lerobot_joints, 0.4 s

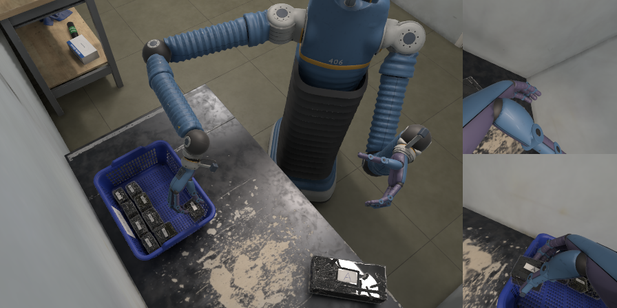R joints 84 68 -77 106 50 -67 98, 809 -460 192, 32 31 -89, 70 -72 0, 53, tips 15 6 144, 23 72 143, 6 75 142, -11 76 137. L joints 46 0 -3 121 29 -78 106, 759 62 472, 41 -90 16, -87 -33 36, 116, tips 15 27 139, 23 -111 142, 6 -111 142, -11 -112 137. Torso joints 298. Camera 1334 -234 1426, -52 -9 -85, -17 98 0
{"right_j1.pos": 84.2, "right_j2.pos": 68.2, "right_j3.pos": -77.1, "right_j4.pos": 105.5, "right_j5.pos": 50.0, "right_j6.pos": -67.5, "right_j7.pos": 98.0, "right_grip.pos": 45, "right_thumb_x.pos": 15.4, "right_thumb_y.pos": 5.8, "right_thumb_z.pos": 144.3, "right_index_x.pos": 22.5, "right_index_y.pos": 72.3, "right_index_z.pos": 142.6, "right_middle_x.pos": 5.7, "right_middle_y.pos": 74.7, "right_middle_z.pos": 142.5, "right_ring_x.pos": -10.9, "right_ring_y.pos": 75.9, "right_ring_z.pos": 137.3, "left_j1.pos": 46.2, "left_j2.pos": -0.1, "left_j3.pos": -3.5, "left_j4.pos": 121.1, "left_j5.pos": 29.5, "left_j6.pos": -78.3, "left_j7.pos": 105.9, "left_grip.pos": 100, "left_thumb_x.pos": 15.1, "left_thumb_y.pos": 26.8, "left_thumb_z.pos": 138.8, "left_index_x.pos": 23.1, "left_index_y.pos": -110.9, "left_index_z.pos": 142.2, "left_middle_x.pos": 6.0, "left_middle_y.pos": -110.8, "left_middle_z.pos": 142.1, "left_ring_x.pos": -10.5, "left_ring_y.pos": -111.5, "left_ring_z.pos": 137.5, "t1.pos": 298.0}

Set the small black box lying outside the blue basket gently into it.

{"right_j1.pos": 84.8, "right_j2.pos": 70.1, "right_j3.pos": -78.2, "right_j4.pos": 108.4, "right_j5.pos": 47.5, "right_j6.pos": -73.1, "right_j7.pos": 106.0, "right_grip.pos": 33, "right_thumb_x.pos": 14.4, "right_thumb_y.pos": 24.8, "right_thumb_z.pos": 146.3, "right_index_x.pos": 21.5, "right_index_y.pos": 60.7, "right_index_z.pos": 140.0, "right_middle_x.pos": 5.7, "right_middle_y.pos": 66.3, "right_middle_z.pos": 139.9, "right_ring_x.pos": -10.6, "right_ring_y.pos": 72.9, "right_ring_z.pos": 136.8, "left_j1.pos": 46.1, "left_j2.pos": -0.1, "left_j3.pos": -3.5, "left_j4.pos": 121.1, "left_j5.pos": 29.5, "left_j6.pos": -78.3, "left_j7.pos": 105.8, "left_grip.pos": 100, "left_thumb_x.pos": 15.0, "left_thumb_y.pos": 26.8, "left_thumb_z.pos": 138.8, "left_index_x.pos": 23.1, "left_index_y.pos": -110.9, "left_index_z.pos": 142.2, "left_middle_x.pos": 6.0, "left_middle_y.pos": -110.8, "left_middle_z.pos": 142.1, "left_ring_x.pos": -10.6, "left_ring_y.pos": -111.5, "left_ring_z.pos": 137.5, "t1.pos": 298.2}
